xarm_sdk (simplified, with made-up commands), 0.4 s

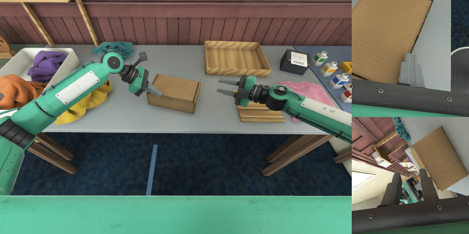R 620 -188 882, 52 83 -21, -40 3 -91, 30. L 600 74 858, -1 -71 -71, -100 2 0, 0. Base. Head 0 54. Camera 128 -1 1341, 59 0 -81, 0 -100 0
right.set_servo_cartesian([620.0, -188.2, 881.8, -102.7, 20.4, -36.6])
right.set_gripper_position(234)
left.set_servo_cartesian([599.6, 73.9, 858.4, 180.0, -45.0, -91.2])
left.set_gripper_position(0)
base.move(0.0, 0.0, 0.0)
head.move(0.1, 53.9)

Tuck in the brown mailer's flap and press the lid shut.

right.set_servo_cartesian([654.0, -293.3, 885.3, -107.5, 17.8, -55.1])
left.set_servo_cartesian([599.1, 74.3, 852.7, 179.8, -45.0, -91.1])
base.move(-0.1, -0.1, 0.0)
